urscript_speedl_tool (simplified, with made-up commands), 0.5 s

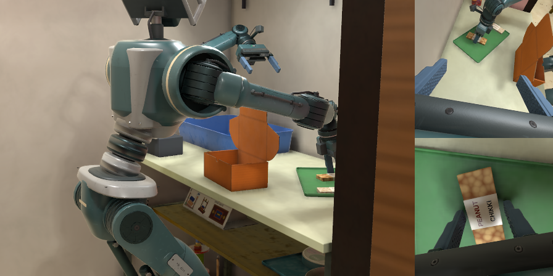R 410 470 1902, 20 98 7, 28 1 -96, 60. L 203 163 2218, 39 58 -72, -88 0 -48, 110. Base. Camera 1231, 0 18 98, 100 0 0

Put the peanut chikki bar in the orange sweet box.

right: speedl(in_tool([0.000, 0.000, 0.000, 0.00, 0.00, 0.00]), a=5)
right: rq_move(153)
left: speedl(in_tool([0.000, 0.000, 0.000, 0.00, 0.00, 0.00]), a=5)
left: rq_move(0)
set_base([0.000, 0.000, 0.000])
